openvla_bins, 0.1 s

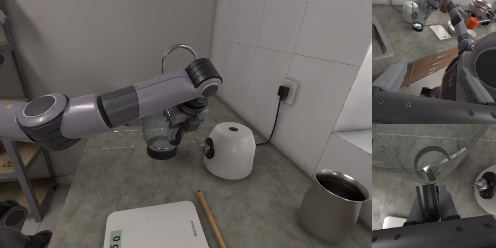R -30 26 554, -31 56 77, 86 -18 47, 22. L -671 -360 657, 73 66 -17, -42 24 -88, 94. Camera 444, 6 -90 -44

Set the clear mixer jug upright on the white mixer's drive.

126 118 121 128 143 136 0 128 128 128 128 128 128 255
